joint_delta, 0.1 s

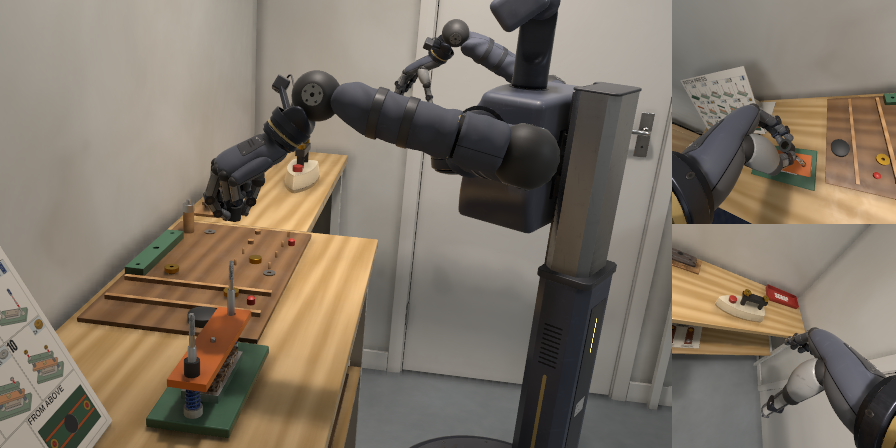R joints 89 65 -61 107 -106 88 -142, 539 -324 279, 0 0 -100, 100 1 0, 96, tips 15 -12 123, 21 106 124, 4 106 125, -13 107 122, -28 104 102. L joints 78 140 -67 110 92 -63 43, 201 670 260, 22 -11 -97, -45 -89 0, 14, tips 15 -30 124, 24 -58 125, 6 -60 125, -10 -43 56, -22 -42 51. Torso joints 673. Base. Camera -587 1397 621, 59 -74 -33, -77 -64 6

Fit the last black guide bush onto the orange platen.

L530495471473533510400486t501491498i499505498m500504498r500501500l501500501 B500500500
